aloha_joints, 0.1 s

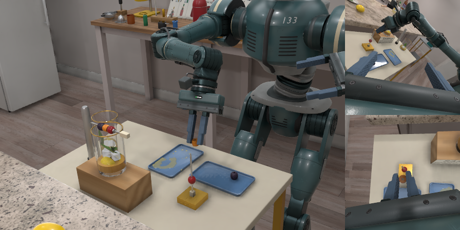R joints 88 8 -82 73 -118 77 52, 607 36 172, 49 12 -86, 25 -97 0, 17. L joints 0 31 36 143 -79 80 1, 337 209 279, 53 -82 -20, -74 -57 37, 110. Torso joints 392. Base. Camera 1349 583 695, -69 -57 -44, -62 78 -6
[0.003, 0.534, 0.620, 2.491, -1.387, 1.398, 0.017, 1.00, 1.535, 0.134, -1.433, 1.271, -2.055, 1.352, 0.900, 0.15, 0.392, 0.000, 0.000, 0.000]

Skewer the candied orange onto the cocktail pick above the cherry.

[0.003, 0.534, 0.620, 2.492, -1.387, 1.398, 0.018, 1.00, 1.534, 0.088, -1.431, 1.155, -2.048, 1.318, 0.837, 0.12, 0.392, 0.000, 0.000, 0.000]
